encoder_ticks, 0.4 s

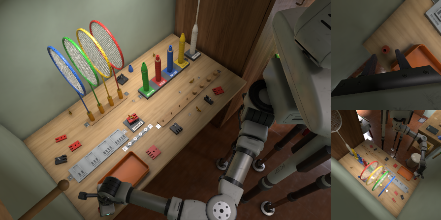R joints -68 80 93 85 111 70 144, 829 261 65, 33 9 -94, 28 -96 0, 52. Torso joints 608. Base. Camera 574 429 1092, 0 -52 -85, -100 0 0
1270,2962,3109,3019,3309,2840,3684,52,608,0,0,2048

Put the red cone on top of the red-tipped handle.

1288,2936,3119,2978,3329,2818,3700,52,606,0,0,2048
